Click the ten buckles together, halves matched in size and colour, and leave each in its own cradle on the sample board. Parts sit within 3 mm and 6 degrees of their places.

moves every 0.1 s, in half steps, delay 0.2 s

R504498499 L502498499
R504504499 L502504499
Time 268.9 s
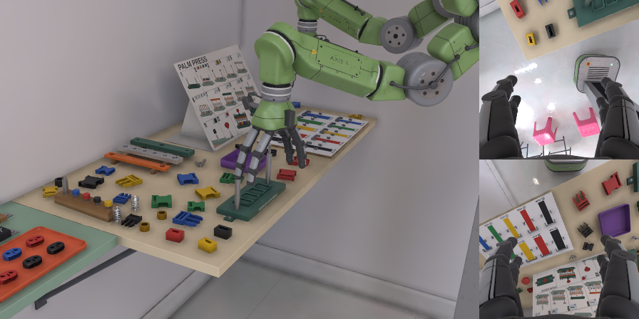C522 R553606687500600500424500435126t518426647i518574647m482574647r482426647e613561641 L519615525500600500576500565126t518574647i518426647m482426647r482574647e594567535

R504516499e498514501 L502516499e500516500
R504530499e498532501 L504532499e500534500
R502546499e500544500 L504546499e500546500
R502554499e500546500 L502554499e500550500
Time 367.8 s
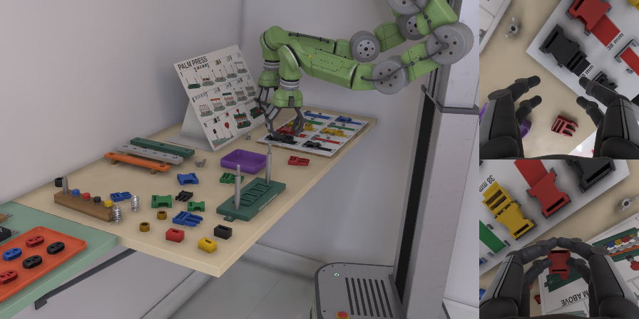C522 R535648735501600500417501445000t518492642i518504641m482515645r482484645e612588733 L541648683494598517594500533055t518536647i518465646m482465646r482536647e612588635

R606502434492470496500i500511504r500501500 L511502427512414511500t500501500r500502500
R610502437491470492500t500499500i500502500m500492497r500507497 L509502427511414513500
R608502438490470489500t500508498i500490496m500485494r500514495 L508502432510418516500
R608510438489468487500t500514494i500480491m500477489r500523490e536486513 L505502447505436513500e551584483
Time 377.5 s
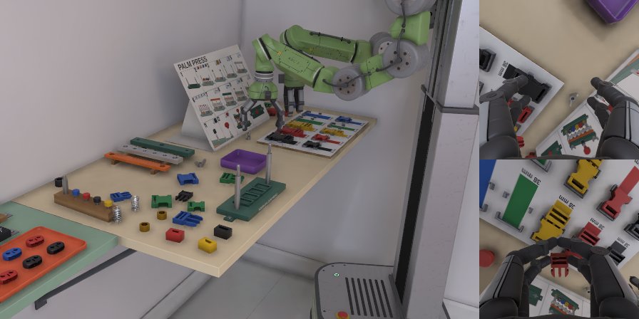C522 R553647735507600501510500400005t518488645i518509644m482522648r482479648e626588733 L523648698500600500400500490099t518558647i518443647m482443647r482558647e585599654

Rm500491497
Rm500490497r500509497
Rm500490497r500510497 B500500499
Rm500489497r500511497 B498504493
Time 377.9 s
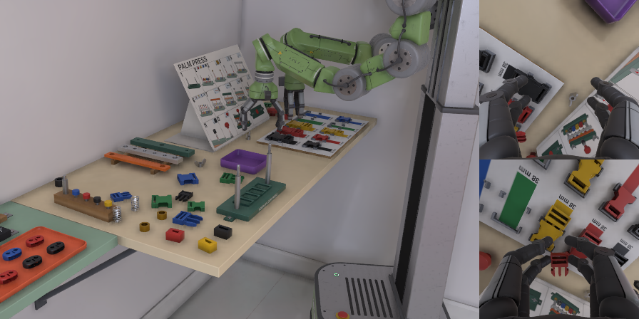C522 R554648735507600500510500400018t518483647i518517647m482521648r482478648e626589733 L523648698500600500400500490099t518558647i518443647m482443647r482558647e585599654

Rm500488497r500512497 B495510481
Rm500488496r500513496 B492518466
Rm500487496 B489525453
Rm500486495r500514495 B486531443
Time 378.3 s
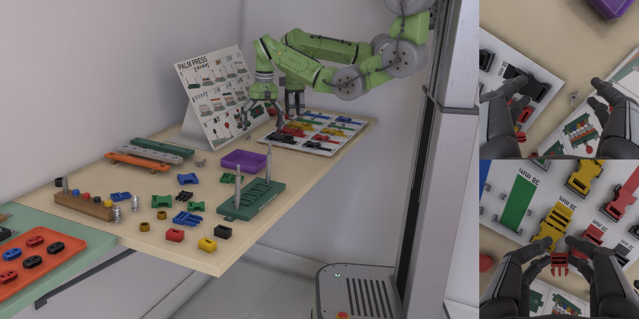C522 R556649736507600500506499400018t518483647i518517647m482521648r482479648e630589729 L525648700500600500400500494099t518558647i518443647m482443647r482558647e586599653

Rr500515495 B484536434
Rm500485495 B483539426
Rm500484495r500516494 B483541422
Rm500484494r500517494 B483541422
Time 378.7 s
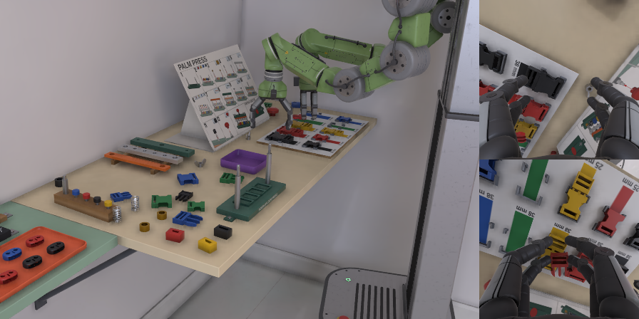C522 R571648734507600499489500401018t518483647i518517647m482521648r482479648e644589715 L534648704500600500401500511099t518558647i518443647m482443647r482558647e585599648

Rm500483494r500518493 L499500498 B484541424
Rm500482494 B484538429
Rm500481493r500519493 B485534437
B487528446
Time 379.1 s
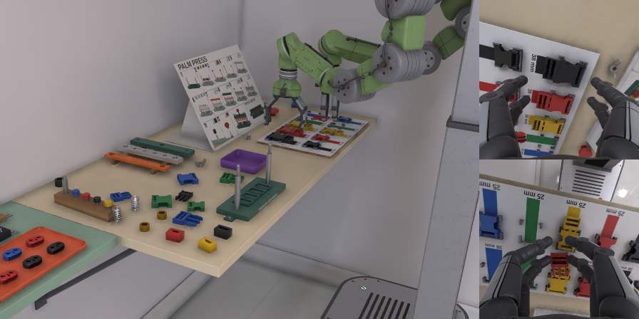C522 R589648730506600497467500406018t518483647i518517647m482521648r482479647e655589695 L546648709500600500406500533099t518558647i518443647m482443647r482558647e584599642

Rm500480493r500520493 B490522458
Rm500479492r500520492 B493515471
Rr500521492 B497508486
Rm500478492
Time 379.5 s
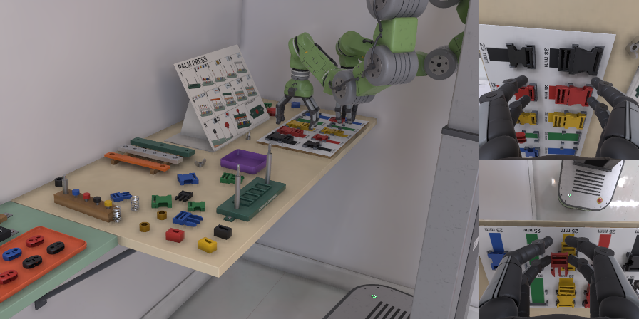C522 R600648724506600497454500411018t518483647i518517647m482521648r482479647e660589682 L555648709500600500411500546099t518558647i518443647m482443647r482558647e582599639

Rm500478491r500522491
Rm500477491r500523491
Rm500476490
Rr500524490
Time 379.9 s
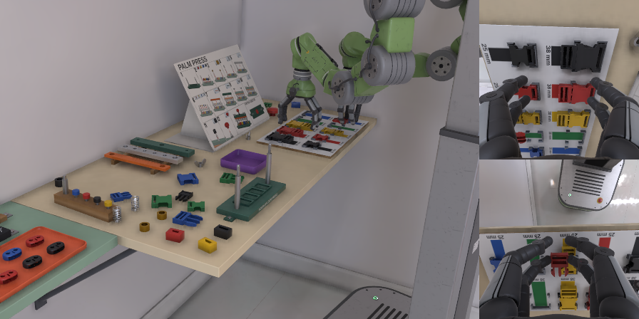C522 R601648724506600496453500412018t518483647i518517647m482521647r482479647e660589682 L555648710500600500412500547099t518558647i518443647m482443647r482558647e582599639

Rm500475490
Rr500525490
Rm500474489r500526489
hold
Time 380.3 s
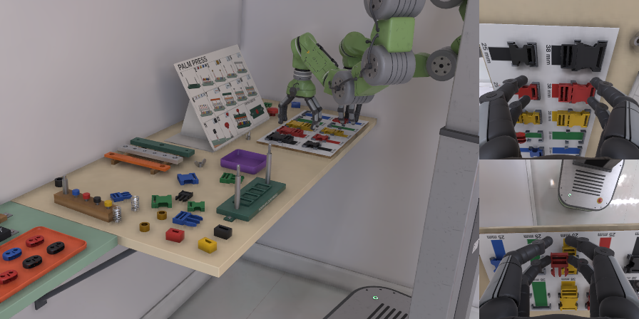C522 R601648724506600497453500412018t518483647i518517647m482521647r482479647e660589682 L555648710500600500412500547099t518558647i518443647m482443647r482558647e582599639

Rm500473488r500527488
hold
R500498494t500496500i500504500m500476489r500524489e500510500 L500498500e498512505
R495498480e504516499 L496498508e496508512
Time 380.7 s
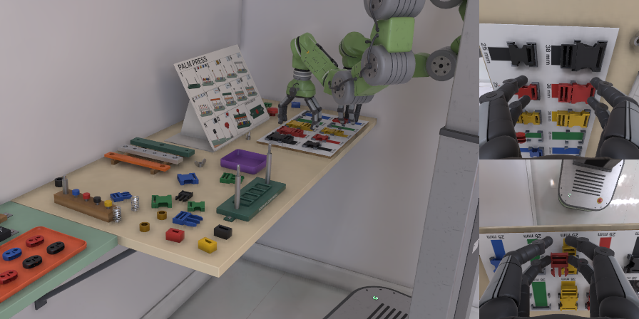C522 R601648724506600496453500412018t518483647i518517647m482520647r482480647e660589682 L555648710500600500412500547099t518558647i518443647m482443647r482558647e582599639

R489498462e508516497 L491500516
R481496439m500477489r500523489 L486498526
R477502421 L484504533
R475510414 L483504536
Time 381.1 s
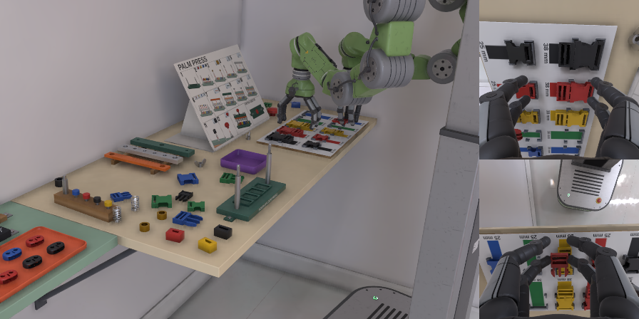C522 R599648719506600497452500412025t518479647i518520647m482520647r482479647e662591681 L554648713500600500412500547099t518558647i518443647m482443647r482558647e581600643

R478522417 L484510533
R484524434 L488512525
R490520457 L491512518
R495510479 L496506508
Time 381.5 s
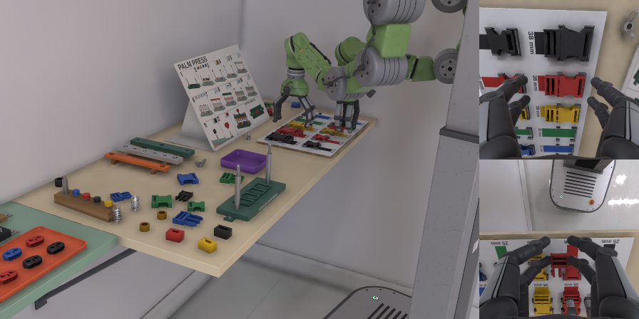C522 R594651702506600497453501412025t518479647i518521647m482521646r482479646e664591682 L550650720500600499412501547099t518558647i518443647m482443647r482558647e578597650

hold
hold
Rm500478491r500522491
hold
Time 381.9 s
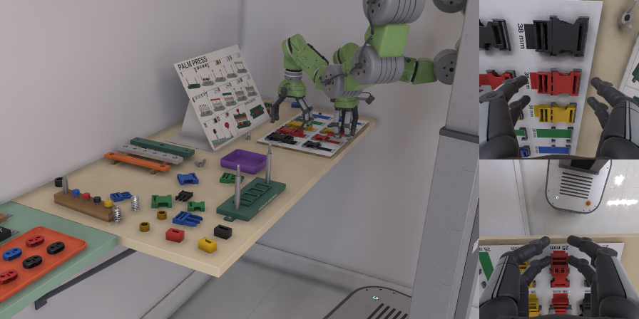C522 R593653698506600497453500412025t518479647i518521647m482521646r482479646e664591683 L549651722500600500412500547099t518558647i518443647m482443647r482558647e577597650

hold
hold
L501498497
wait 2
R499514498m500478492r500522492 L501518497
R501528497500502500500 L501536497t500497500i500502500m500503500r500498500
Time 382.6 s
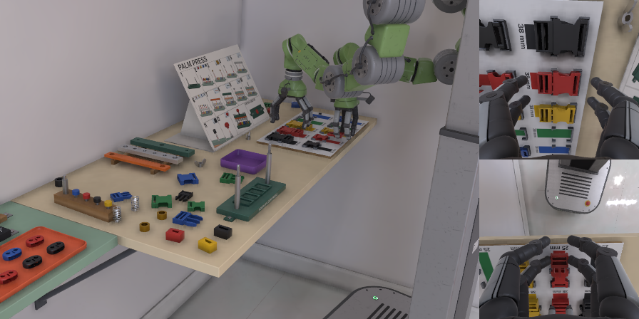C522 R593653698506600496453500412025t518479647i518521647m482521646r482479646e664591683 L550651722500600500412500547099t518558647i518443647m482443647r482558647e578597650

R501528497 L501538497t500491500i500508500m500508500r500492500
R500520500 L499524498t500488500i500511500m500512500r500488500
R496510501 L499512498i500512500m500512500r500488500
R492504503 Lt500495500i500512500m500512500r500488500
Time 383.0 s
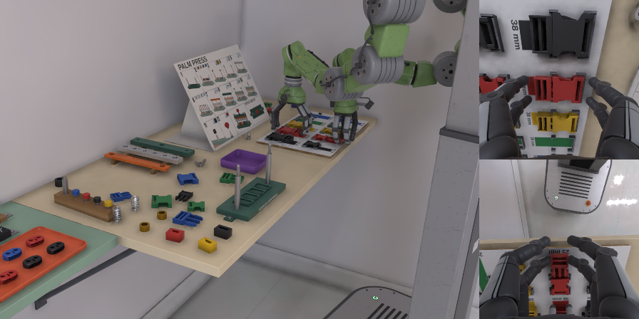C522 R593658698506600496452500412025t518479647i518521647m482521646r482479646e664593683 L550658722500600500412500547084t518550647i518449647m482449647r482551647e578599650

R487502505 Lt500501500i500508500m500509500r500492500
R484500508m500479492r500521492 Lt500487500i500526497m500527497r500473497
R480500509 Lt500473496i500542490m500543490r500457490
R480500509t500497500i500503500m500481493r500519493 Lt500469495i500547487m500548487r500452487
